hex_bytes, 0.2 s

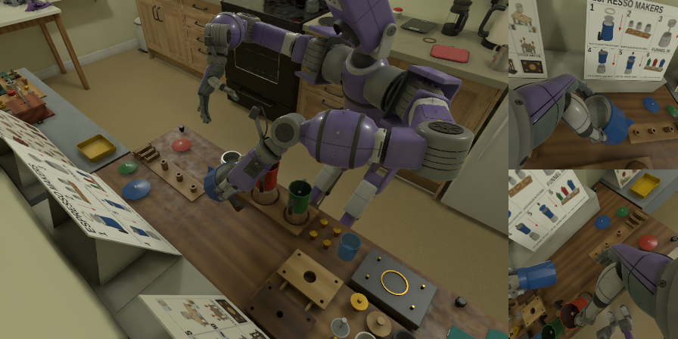R -106 530 814, 48 60 -64, -78 63 0, 96, tips 15 -18 120, 21 111 121, 4 113 122, -13 114 117. L -63 570 557, -38 76 52, 52 -29 81, 76, tips 14 -2 125, 24 -93 126, 6 -94 125, -10 -43 55. Base. Camera 832, 0 70 72, 100 0 0

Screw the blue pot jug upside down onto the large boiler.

8767868FB9B5923A080008008008008008008008008008008008008007EC94E7106CD9F26175B1800800800800800800800800800800800800800800800
